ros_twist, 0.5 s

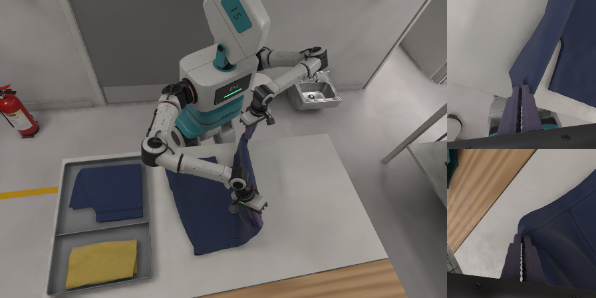R 635 -236 162, 50 16 -85, -83 -18 -52, 4. L 315 -27 217, -1 -4 -100, -1 -100 4, 4. Base. Camera 759 -655 1194, -38 42 -83, 62 78 11

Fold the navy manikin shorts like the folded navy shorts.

right_twist: {linear: {x: -0.043, y: -0.082, z: 0.032}, angular: {x: -0.25, y: -0.09, z: 0.29}}
right_gripper: {position: 0.001}
left_twist: {linear: {x: -0.059, y: -0.119, z: 0.045}, angular: {x: -0.06, y: -0.01, z: -0.57}}
left_gripper: {position: 0.002}
cmd_vel: {linear: {x: 0.000, y: 0.000}, angular: {z: 0.000}}
